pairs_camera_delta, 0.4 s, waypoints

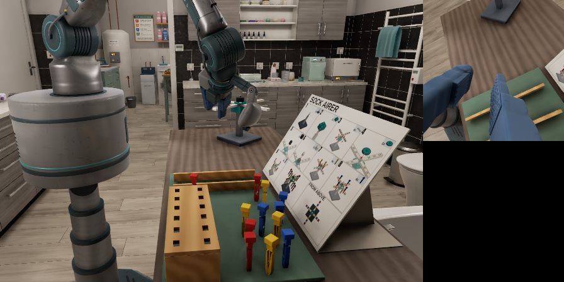R 27 -86 855, 1 46 89, 79 54 -29, 29. Base. Camera 413, -1 -95 -31

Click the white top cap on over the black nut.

position x=-41 y=+85 z=-137 rotation rx=+9.4 ry=+25.2 rz=-6.8 | base forward=+0 left=+0 turn_left=+0.0
